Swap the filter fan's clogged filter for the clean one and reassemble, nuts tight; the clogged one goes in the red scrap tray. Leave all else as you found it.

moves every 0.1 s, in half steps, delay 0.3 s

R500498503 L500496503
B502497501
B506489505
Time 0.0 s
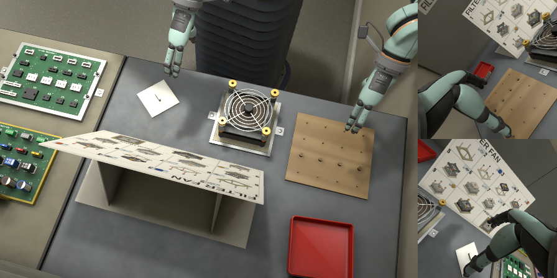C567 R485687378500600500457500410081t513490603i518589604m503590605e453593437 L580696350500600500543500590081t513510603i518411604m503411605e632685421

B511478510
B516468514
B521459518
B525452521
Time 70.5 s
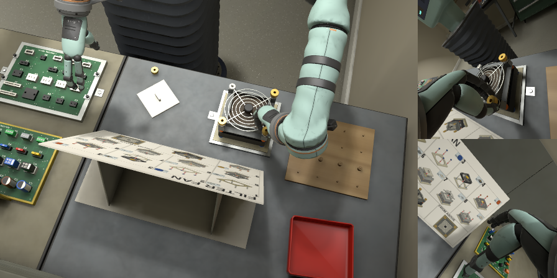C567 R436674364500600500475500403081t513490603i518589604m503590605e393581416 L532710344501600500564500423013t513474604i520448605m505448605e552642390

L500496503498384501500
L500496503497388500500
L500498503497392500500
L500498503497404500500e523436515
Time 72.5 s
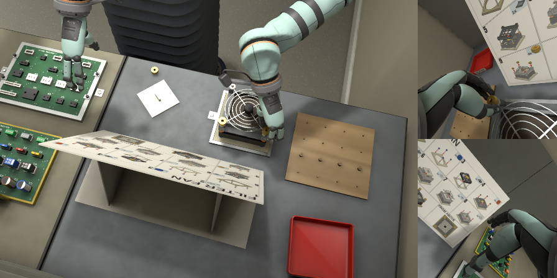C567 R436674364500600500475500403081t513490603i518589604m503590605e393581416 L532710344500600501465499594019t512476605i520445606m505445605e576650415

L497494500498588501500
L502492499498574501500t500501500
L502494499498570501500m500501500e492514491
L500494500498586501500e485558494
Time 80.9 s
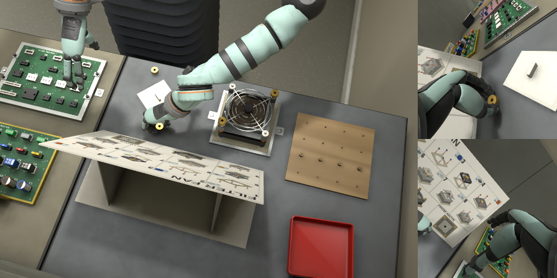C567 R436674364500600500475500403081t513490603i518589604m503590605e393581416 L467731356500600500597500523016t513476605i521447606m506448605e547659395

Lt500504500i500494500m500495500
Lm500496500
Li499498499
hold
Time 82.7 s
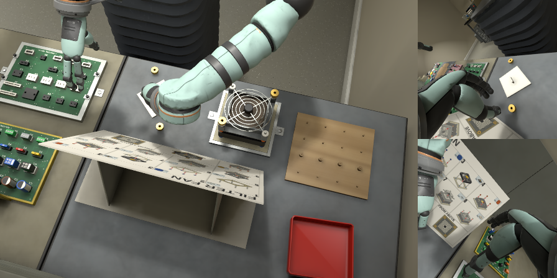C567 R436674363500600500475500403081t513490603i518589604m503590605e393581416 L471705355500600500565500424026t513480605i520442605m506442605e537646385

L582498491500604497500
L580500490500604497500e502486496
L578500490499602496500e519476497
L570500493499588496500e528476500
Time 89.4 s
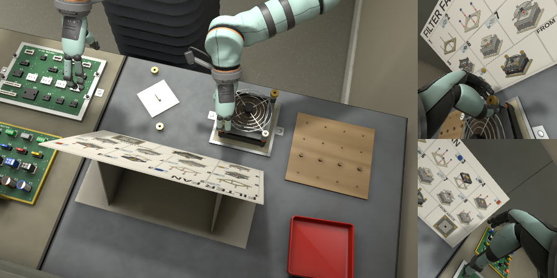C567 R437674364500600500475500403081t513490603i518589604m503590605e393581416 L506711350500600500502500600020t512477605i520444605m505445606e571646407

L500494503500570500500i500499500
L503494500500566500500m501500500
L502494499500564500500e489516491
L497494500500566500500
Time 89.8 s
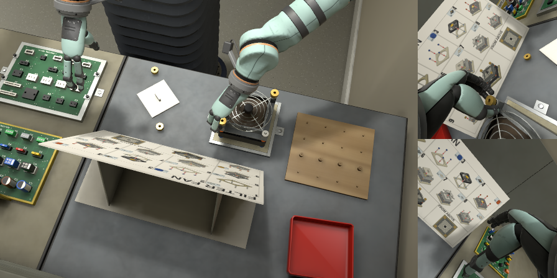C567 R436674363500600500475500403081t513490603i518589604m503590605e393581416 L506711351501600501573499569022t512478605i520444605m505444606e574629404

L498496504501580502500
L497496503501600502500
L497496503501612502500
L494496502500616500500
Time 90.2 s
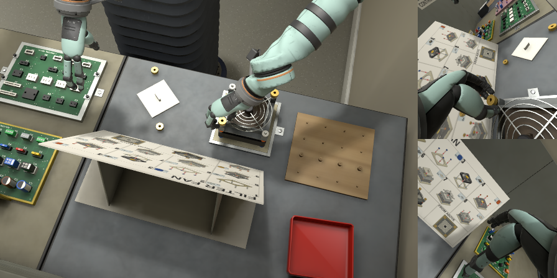C567 R436674364500600500475500403081t513490603i518589604m503590605e393582416 L507711350501600500595499532022t512478605i520444605m506444606e572632403

L495496504500618500500
L497496503499618498500
L500496503499618498500
L500496503499618496500e414496463
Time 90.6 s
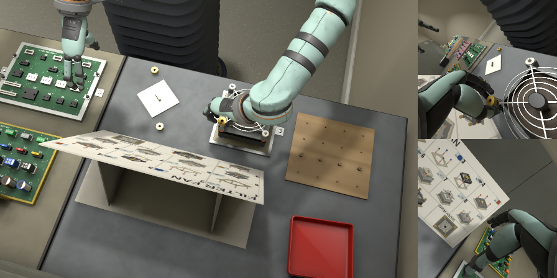C567 R436674363500600500475500403081t513490603i518589604m503590605e393582416 L506711350499600500583501444022t512478605i520444605m506444606e556643392

L500496503499618496500
L500494503497618497500e449490480
L498496501497618497500t500494500i500504501m500506500
L498496501497616497500
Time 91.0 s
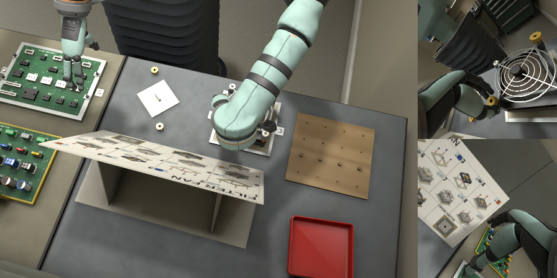C567 R436674363500600500475500403081t513490603i518589604m503590605e393581416 L506711350499600501519501402022t512478605i520444605m506444606e542643386

L500496503499590498500t500494500i500505500m500506500
L500496503499542498500t500499499i500507499m500501499
L500496503499510498500t500494499i500504499m500503499
Lt501488496i499505498m500505497
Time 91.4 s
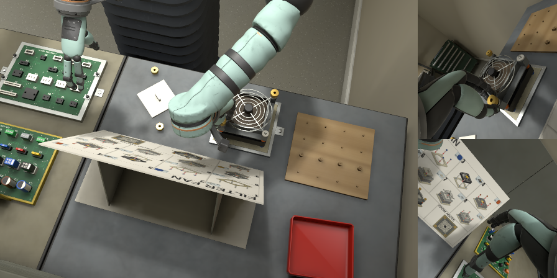C567 R436674363500600500475500403081t513490603i518589604m503590605e393581416 L506710350499600500435500424016t512475605i520446606m506448606e536642383

Lt501485495i499505498m499506497
L498496501499474498500t501487496m499505498
L500496503499426498500
L500496503500394500500t502489497
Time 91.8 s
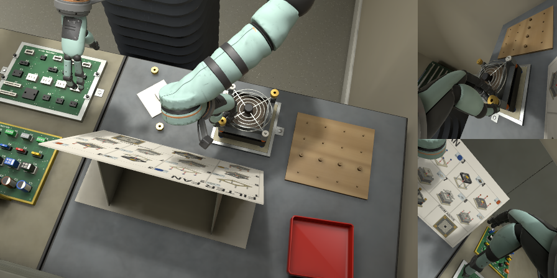C567 R436674364500600500475500403081t513490603i518589604m503590605e393581416 L506710350500600500422500438014t513475605i520448606m506449606e537643384

L500496503500384500500t502488497
L500496503500382500500t502487496i498506498
L501496504500382500500t502485495m500506497
L501496504500382500500t503485495i498507498m500507497
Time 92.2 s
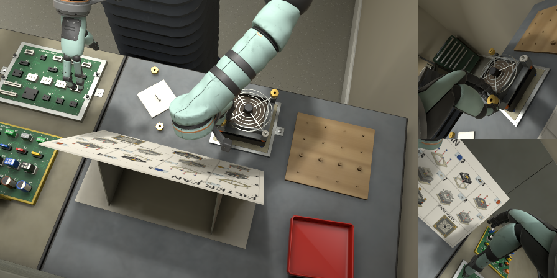C567 R436674363500600500475500403081t513490603i518589604m503590605e393581416 L506711350500600500459500409013t512474605i521448605m505449605e536642383

L498496504498382501500i499507498
L498496504498382501500e588490546
L501496504498382501500
L501496504498382501500
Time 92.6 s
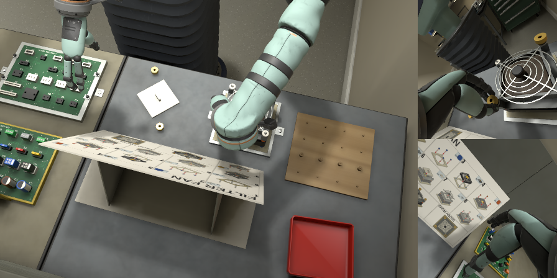C567 R436674363500600500475500403081t513490603i518589604m503590605e393581416 L506711350501600501545500411013t511474604i520448605m505449605e547642387

L500496503498382501500
L498496504500396503500e547458534
L498496504500418503500
L498496504498434501500
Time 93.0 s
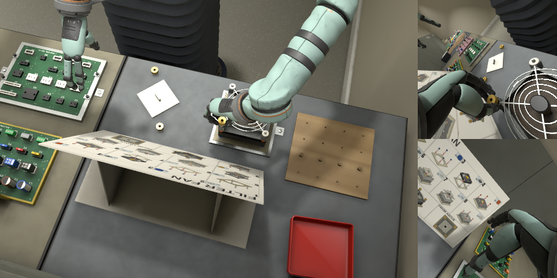C567 R436674364500600500475500403081t513490603i518589604m503590605e393581416 L506710350501600500598499480013t512474604i520448605m505450605e566638398

L498496504498440501500
L495496507500440500500e506498508
L495496507501436502500e515542524
L497496505498434501500e518566534
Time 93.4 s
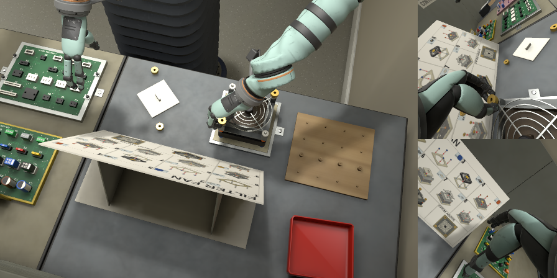C567 R436674364500600500475500403081t513490603i518589604m503590605e393582416 L507711350500600501590499545012t512474604i520448606m505450605e572629402

L497496505497428500500e508572528
L497496503499408498500
L497496503500390500500
L497496503500382500500
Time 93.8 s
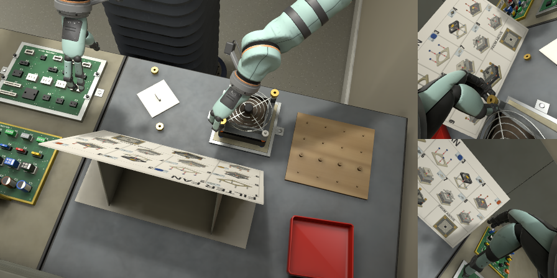C567 R437674363500600500475500403081t513490603i518589604m503590605e393582416 L507711350499600501559500580013t511474604i520449605m505449605e575634407

L497496503499380498500t502490497i499505498m500505498
L497496503499382498500t501497499i500502499m500501499
L497494503500406497500t500501500i500499500m500499500
L497494503500492497500t500501500i500498500m500498500e488504495
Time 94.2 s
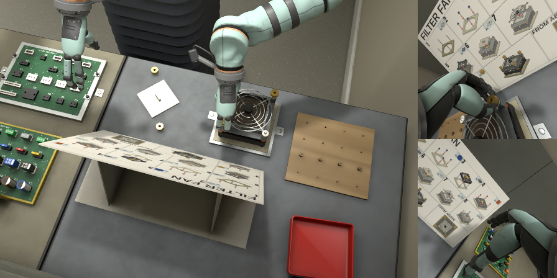C567 R436674364500600500475500403081t513490603i518589604m503590605e393582416 L507710350498600501486499599013t512474604i520448606m505449605e569650406

L500496503500574497500t501501500i500498500m500498500
L501498504500610497500t501502500i500497500m500498500
L501498504500618500500t500503500i500496500m500497500
L500496503501620502500m500498500
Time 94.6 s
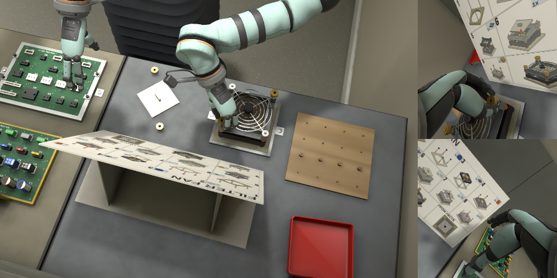C567 R436674363500600500475500403081t513490603i518589604m503590605e393581416 L506710350499600500437500578016t511476604i521447605m505447606e559659403

L498496504500616500500t500501500m500498500e539424509
L497496503500598500500
L498496501501582502500t501499500e502436480
L501496502501574502500
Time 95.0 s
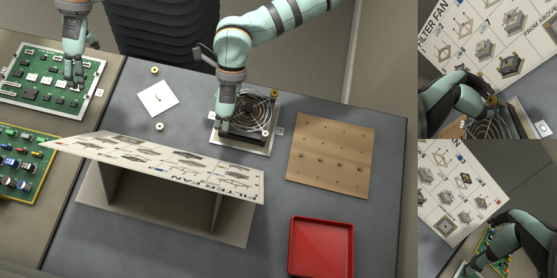C567 R437674364500600500475500403081t513490603i518589604m503590605e393581416 L506710351500600501518499598022t512478605i521444605m505444606e573645409

L503494500501570502500
L502494499500568500500e489512491
L497494500498568501500i499501500
L497496503501582502500
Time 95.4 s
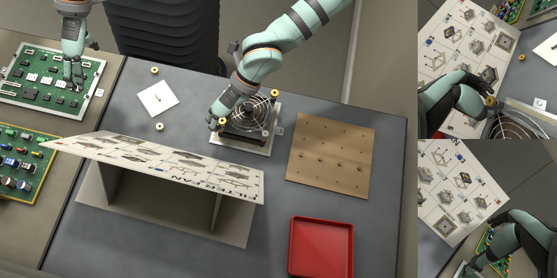C567 R436674363500600500475500403081t513490603i518589604m503590605e393582416 L506711351500600501575499566023t512478604i521443605m505443606e575632405

L497496503501602502500
L497496503501612502500
L497496503500616500500
L497496503499618498500
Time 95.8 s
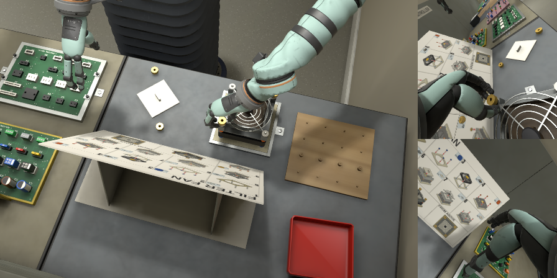C567 R436674364500600500475500403081t513490603i518589604m503590605e393582416 L507710350501600501599499516022t513478604i520443605m505443606e571637403

L497496503499618498500
L497494503500618497500
L498494504499618496500
L500496503497618497500
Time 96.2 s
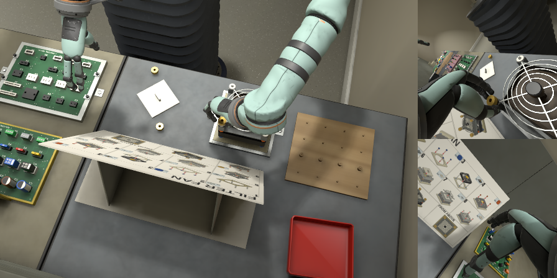C567 R436674363500600500475500403081t513490603i518589604m503590605e393582416 L506710350499600501576501435022t513478604i520444605m505443606e556644392

L500496503497618497500e448486478
L500496503497618497500t500495500i500505500m500506500
L500496503499618496500
L498496501500590497500t500497500i500505500m500506500
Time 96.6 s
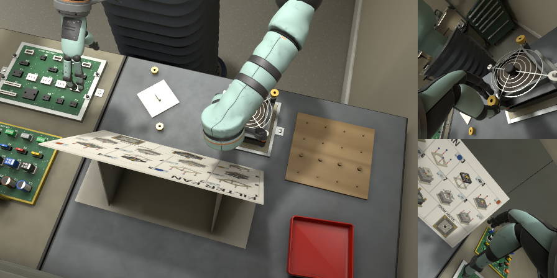C567 R436674363500600500475500403081t513490603i518589604m503590605e393581416 L506710350499600500497500400022t513478604i520444605m505443606e539644385

L498496501499542498500t500501500i500505500m500506500
Lt500496499i500502499m500502499
Lt500490497i499504498m500504497
Lt501484495i499506497m500505496
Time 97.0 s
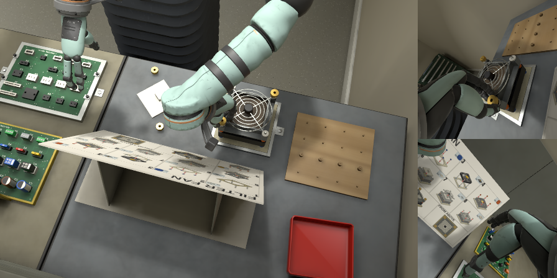C567 R436674363500600500475500403081t513490603i518589604m503590605e393581416 L506710350500600501425500434016t513476605i520447606m505448606e536643384

Lt500486496i499505498m500505497
L500496503500492500500
L500496503500452500500i499506499m500506498
L500496503500408500500i499506498
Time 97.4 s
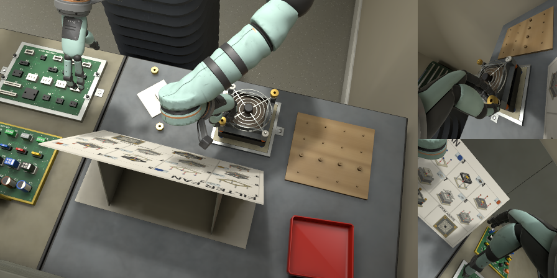C567 R436674364500600500475500403081t513490603i518589604m503590605e393581416 L506710350500600500422500438014t513475604i520448605m505449605e536644384

L498494504500388500500t501487496m500507497
L498496504500384500500t502487496i499507498
L500496503500382500500
L501494504500384500500
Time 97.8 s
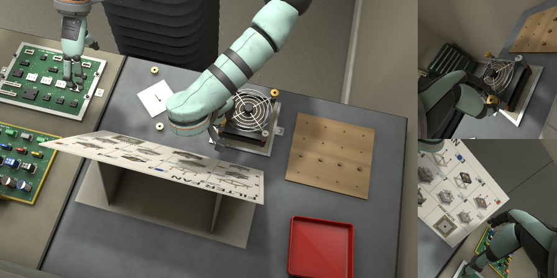C567 R436674363500600500475500403081t513490603i518589604m503590605e393581416 L506710350500600500459500409013t512474604i520448605m505449605e536642383

L500496506499384498500e575496531
L498496504498384501500
L500496503498384501500
L500496503498384501500
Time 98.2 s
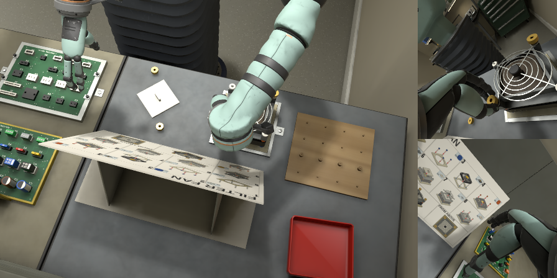C567 R436674363500600500475500403081t513490603i518589604m503590605e393581416 L506710350501600501546500411013t512474604i520449605m505449605e549641388

L500496503498384501500e575470552
L500496503497388500500
L498496504497408500500t503486496
L498496504498428501500e518454509
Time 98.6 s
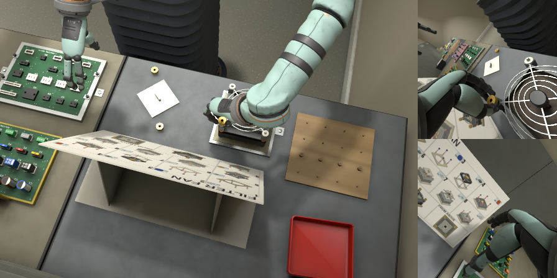C567 R436674364500600500475500403081t513490603i518589604m503590605e393581416 L506710350501600501595500469013t512474604i520449605m505449605e564640397

L498496504498438501500
L498496507500440500500e509482508
L496496508501438502500e518526524
L497496505498434501500e517562533
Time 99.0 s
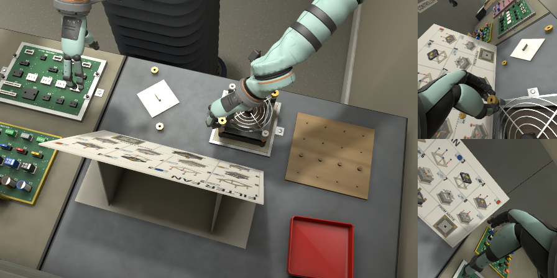C567 R436674364500600500475500403081t513490603i518589604m503590605e393582416 L507710350501600501592499540013t512474604i520449605m505449605e572630402

L498496504497428500500e511574532
L498496504499412498500
L497496503500394500500t504487496
L497496503499384498500
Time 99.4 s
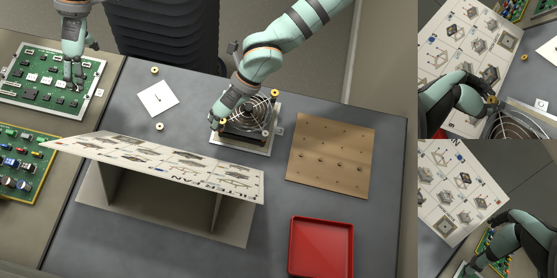C567 R436674363500600500475500403081t513490603i518589604m503590605e393581416 L506710350500600501563499577013t512474604i520449605m505449605e575633407

L497496503499382498500t504489497m500506498
L498496501499382498500t501495499i499503499m500503499
L498494501500388497500t499500500i500499500m500499500e415562470
L497494503500462497500t499501500
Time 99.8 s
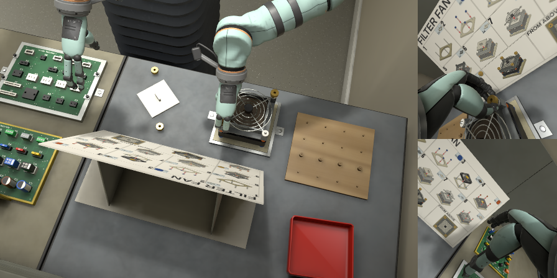C567 R436674364500600500475500403081t513490603i518589604m503590605e393581416 L507710350499600501493499600013t513474604i520448605m505449605e570649407

L497496503500556497500t500501500i500498500m500498500
L501498504500604497500t501502500i500497500m500498500
L502496506499618498500t500502500i500496500m500497500
L500496506500620500500t500502499
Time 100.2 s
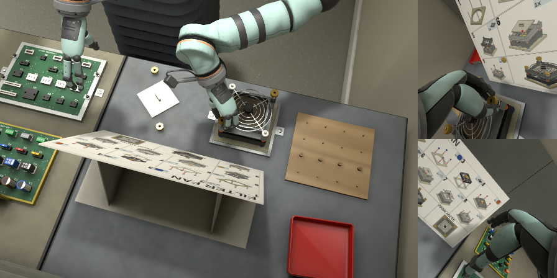C567 R436674363500600500475500403081t513490603i518589604m503590605e393581416 L506710350499600500434499575016t512476605i520448606m505447606e558660403

L498498504503618500500e544424512
L498496501501606502500
L498494501500588503500e508430485
L498496501500578500500t500500501
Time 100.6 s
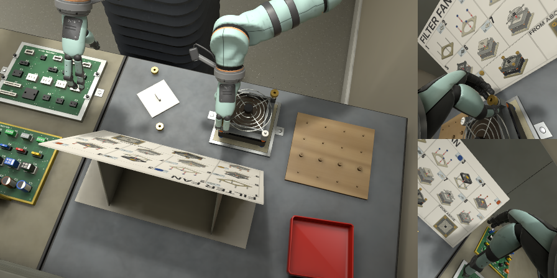C567 R437674364500600500475500403081t513490603i518589604m503590605e393581416 L506710351500600500512500599021t512478605i520444605m505444606e572647409

L502496499500574500500
L502494499500570500500e488508489
L498494501500570500500
L498496504501580502500t501499500
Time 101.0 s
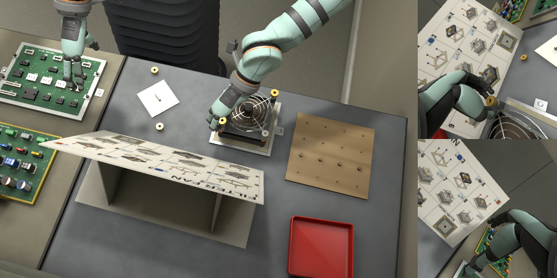C567 R436674363500600500475500403081t513490603i518589604m503590605e393582416 L506710351501600501574499568023t512479604i520443605m505444606e575633406

L497496503501600502500
L497496503501614502500
L494496502500618500500
L494496502500616500500
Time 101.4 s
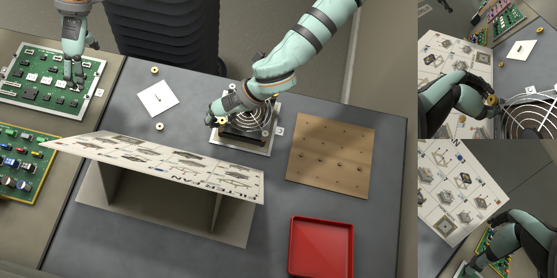C567 R436674364500600500475500403081t513490603i518589604m503590605e393581416 L507710350501600501598499518023t512478605i520443605m505444606e571637403

L497496503499616498500
L500496503499618498500
L501494504499618496500
L500494503499618496500
